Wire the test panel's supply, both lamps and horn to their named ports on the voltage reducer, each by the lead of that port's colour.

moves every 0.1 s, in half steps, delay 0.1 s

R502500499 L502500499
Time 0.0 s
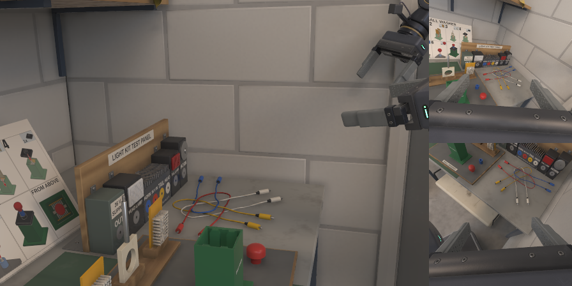C516 R600540534439578482458487590110e705490509 L556531416443523579576478561110e648491413

hold
L503500501498502501500
L502502506498504501500
L502506508497508503500
L504510511495510504500e499502484
R500498500 L504514513491512505500e502504479
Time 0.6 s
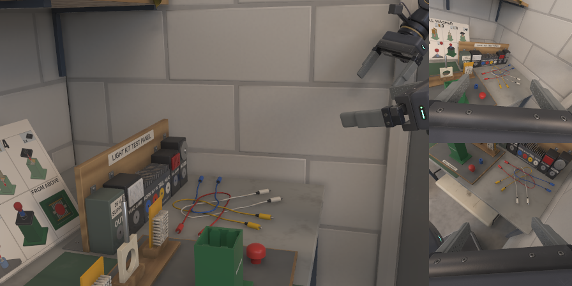C516 R600540534439578482458487590110e705490509 L556532417446523581579480558110e648491412

L505516517489516506500e498504475
L506520519489520506500e492502475
L507522523488522508500e491502471
L509524527485526511500e490504470
L510528530485528511500e488504468
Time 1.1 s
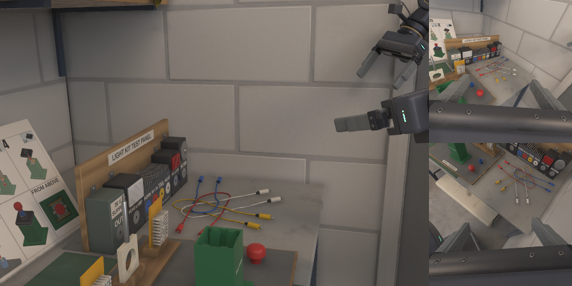C516 R600540534439578482458487590110e705490509 L557537422458528586588490546110e647492406

L512532532483532514500e483506468
L515532533482534516500e481506466
L515534533481538519500e478506465
L518534536481542519500e473506467
L520538538480546521500e469506468
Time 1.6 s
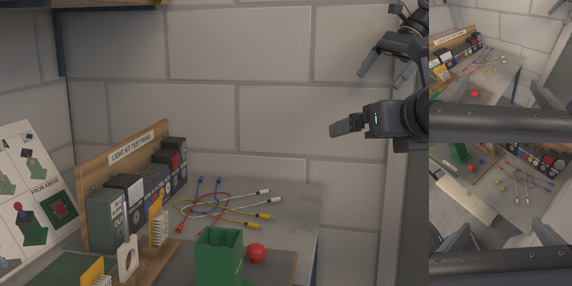C516 R600540534439578482458487590110e705490509 L560546430480538590598509518110e642493397

L523540539480548523500e467506471
L522540537481550527500e464506474
L524540536480554529500e461508477
L524540536481556531500e460506481
L526540534483558531500e458506486
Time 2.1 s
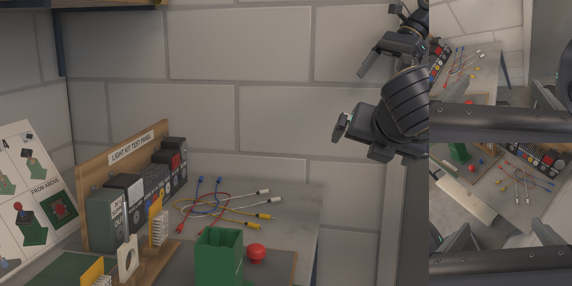C516 R600540534439578482458487590110e705490509 L566556440510553584591530470110e633495390

L525540532483562533500e455504491
L524538530484564537500e457504497
L522536531485568538500e459502503
L521532527484568537500e461500508
L516530524485570538500e462498512
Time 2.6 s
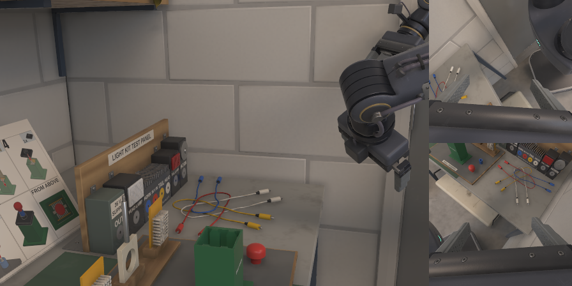C516 R600540534439578482458487590110e705490509 L572567448533571562547545424110e622496388

L514526523487570538500e468498517
L511522522489572539500e471498520
L507518523489574539500e476496522
L503514522489572537500e479494526
L500508525489572537500
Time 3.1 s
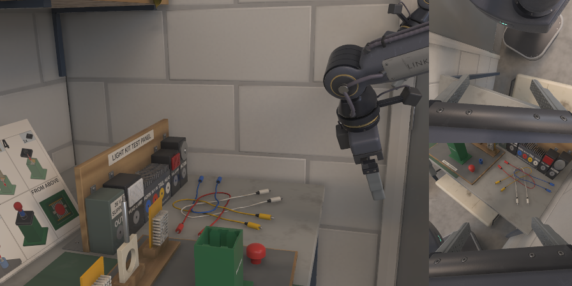C516 R600540534439578482458487590110e705490509 L574573455535590527470538413110e613495395

L497502524489572537500
L495500523489572537500
L491498518486574536500
L484496509484576537500e505492528
L473496496478580536500
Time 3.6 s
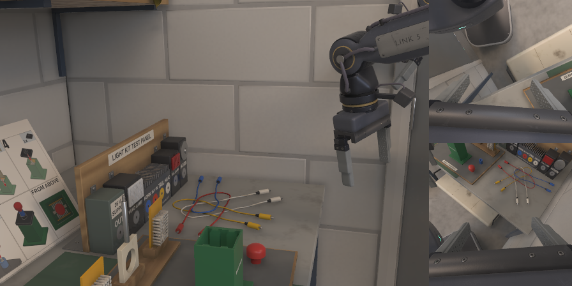C516 R600540534440578482458487590110e705490509 L572574459516599502418514444110e612494401

L462494481469590539500
L452490469461588536500e516492522
L450486461459578528500e515492520
L451482459457570522500e516494518
L453478458456564518500e514496512
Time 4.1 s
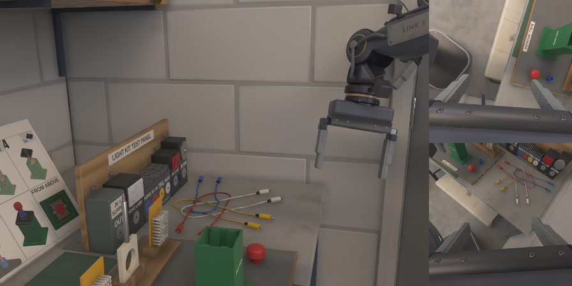C516 R600540534440578482458487590110e705490509 L561571453478594475403482514110e615492406

L456474460455556517500e514496510
L459472465456550514500e511496509
L465472469459544511500e511496509
L471474476464536507500e511498507
L475474481468530506500e511498507
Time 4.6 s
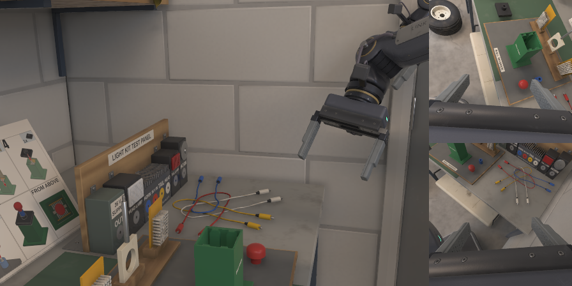C516 R600540534440578482458487590110e705490509 L550565445452577458423486562110e618491409

L480476483472524505500e508498506
L485480486476520504500e506498504
L489484491480516504500e505500503
L494490494488510502500e503500503
L497494497494504502500
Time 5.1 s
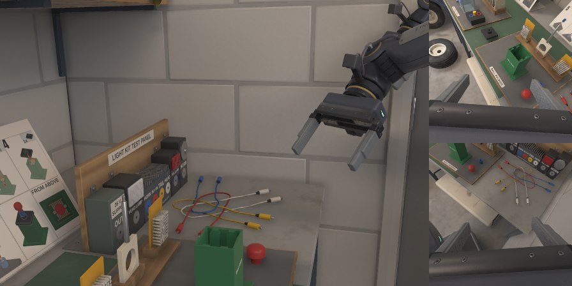C516 R600540534439578482458487590110e705490509 L545560441441565453437499578110e620490410

L499496498
hold
L502498499500500500500
hold
B500502498
B500511490
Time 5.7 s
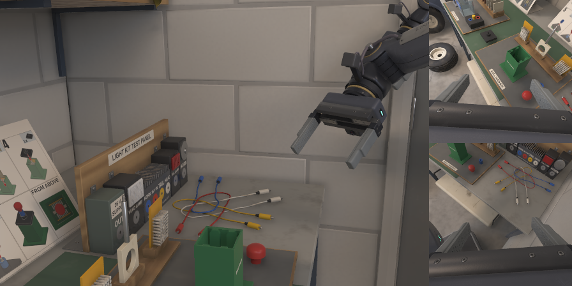C516 R600540534439578482458487590110e705490509 L545560441440564452438500578110e620490410

B500527476
B501543462
B502553453
B502555450
B501551453
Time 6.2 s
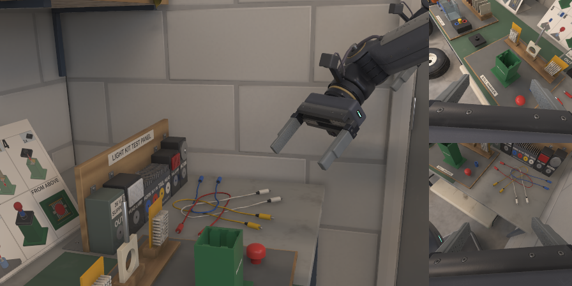C516 R598540528438578489468487594110e700490494 L532560442435564459447500585110e606490404

B501541462
B500525477
B500510490
B499504490
B498506480
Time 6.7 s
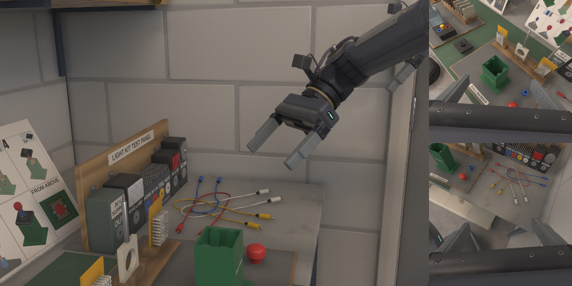C516 R596540524437578495477487597110e694490477 L522560444432564466455500589110e590490399

B497512467
B495518455
B494522445
B494525434
B494527428
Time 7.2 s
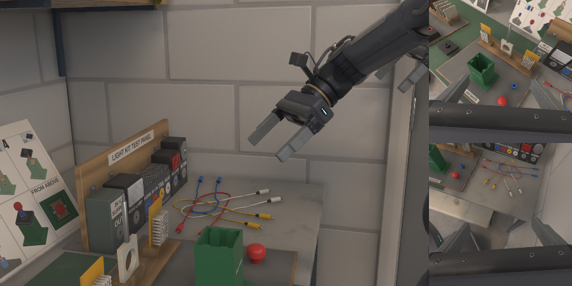C516 R606540524437578505492487599110e695490466 L521560457427564476469500595110e583490401

B493530422
B493532418
B493532418
L499500498 B493531419
R502500499 B493529421
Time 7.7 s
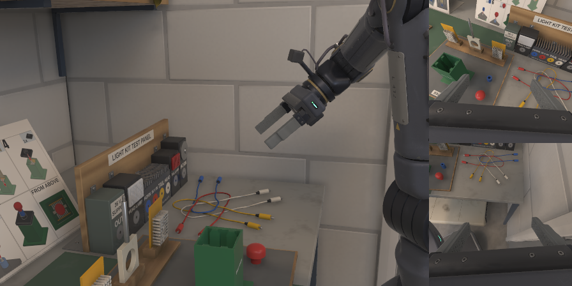C516 R625540521442578524523487597110e692490436 L524560482423564500500500600110e564490411

B494527427
B494525434
B494523441
B495519451
B496514462
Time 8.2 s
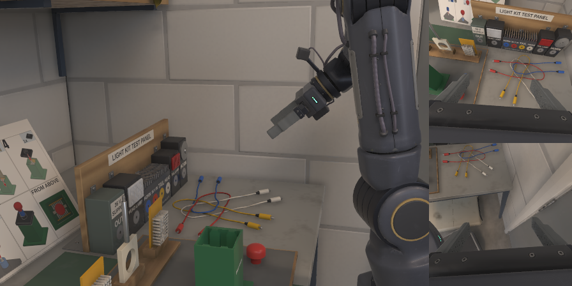C516 R638540515448578536542487590110e686490419 L531560498425564516521500598110e556490420

B497509475
B499505488
hold
hold
hold
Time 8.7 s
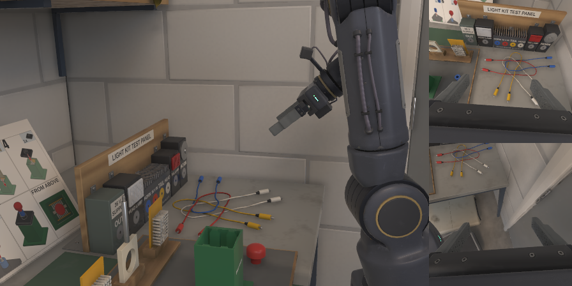C516 R641540513450578539548487587110e683490413 L533560503426564520527500596110e553490424

hold
hold
L481512500500492500460
L463524501499484498460
L446534503499472498460
L440540502501466496500
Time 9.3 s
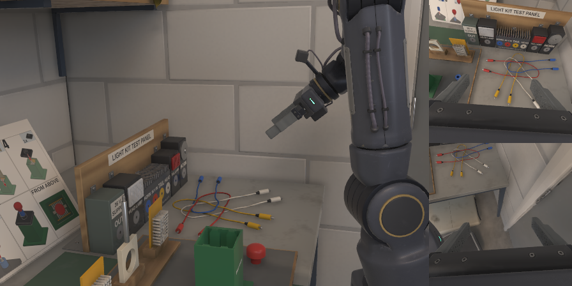C516 R641540513450578539548487587110e683490413 L530562503425565516522500598110e558489426

L440542502501462497460
L446538501501462496460
L452534501501462496460
L454534500501462496463
L458534501501462497500
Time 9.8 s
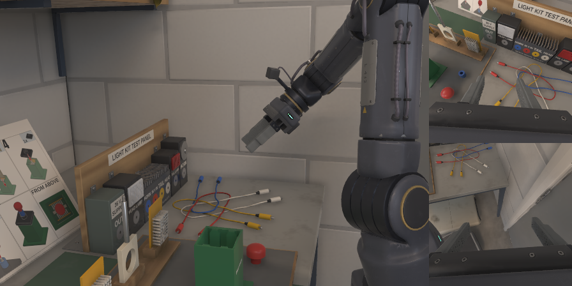C516 R641540513450578539548487587110e683490413 L514573504427567489485500599042e574493449

L460532500501462497500
L460530500503460497500
L462530500503462497500
L465532503503462497500
L465532503501462497500
